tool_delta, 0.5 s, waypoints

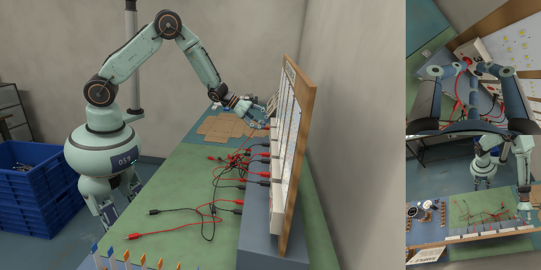R 271 367 964, 81 51 -29, -6 -42 -91, 24, tips 0 -22 146, 13 7 143, -19 12 146. Base. Camera 556, 0 40 92, 100 1 0

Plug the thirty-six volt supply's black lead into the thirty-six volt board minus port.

R445582457477482518502t500502499i501501501m504497499 B500500500
